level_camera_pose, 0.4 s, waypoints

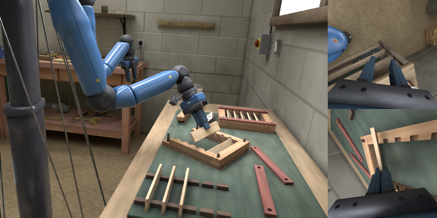R 175 348 922, 46 80 -39, -61 61 51, 7. L -175 298 1542, 13 97 22, 66 -25 71, 37. Base. Camera 1388, 2 30 96, 100 -6 0
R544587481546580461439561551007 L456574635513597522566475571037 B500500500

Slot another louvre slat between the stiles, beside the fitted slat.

R545593486548577457443564552000
